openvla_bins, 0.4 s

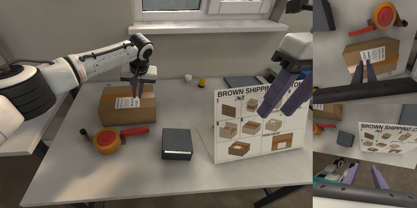R 280 15 338, 0 74 68, 99 -7 8, 50. L -87 -42 653, -15 50 85, -99 -5 -15, 12. Base. Head 0 43. Camera 579, 0 -73 -68

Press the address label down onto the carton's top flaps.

128 128 128 128 128 128 99 124 123 129 115 140 107 24 128 128 128 128 128
